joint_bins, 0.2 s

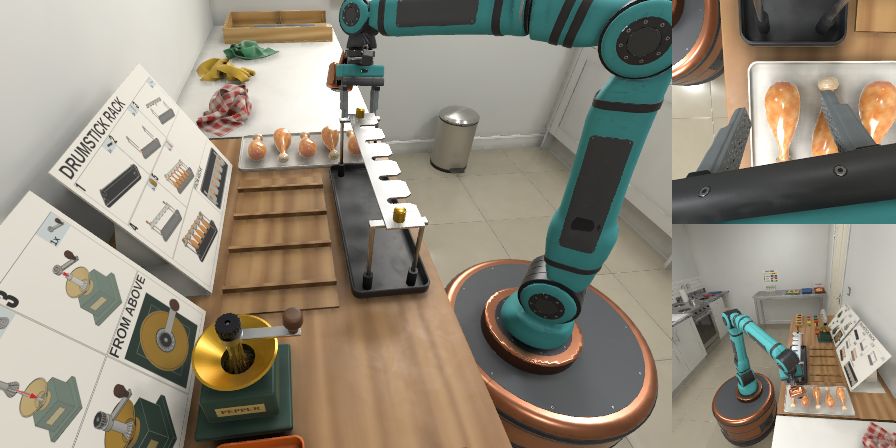R joints 55 2 98 17 93 33, 442 -428 971, 11 34 -93, 99 0 12, 67. Camera 798 410 1394, -25 -71 -65, -95 33 1

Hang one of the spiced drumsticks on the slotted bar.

132 136 128 134 136 142 154
